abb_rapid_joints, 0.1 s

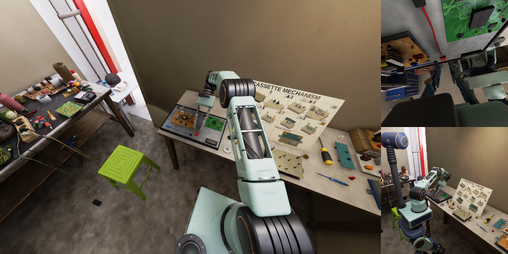R joints -25 70 0 50 19 105 21, 425 284 870, -75 -1 -66, 2 -100 -1, 27. Torso joints 335. Base. Camera -11 162 1462, 55 22 -80, 37 -93 0
MoveAbsJ [-25.3,70.0,0.0,50.2,19.1,105.2,21.1], vmax, fine, tool0;
g_MoveTo 26.8;
Set_torso [334.8];
Set_base [0.0,0.0,0.0];

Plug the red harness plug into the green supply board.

MoveAbsJ [-25.0,73.4,0.5,47.8,19.4,106.6,21.2], vmax, fine, tool0;
Set_base [0.0,0.2,0.0];
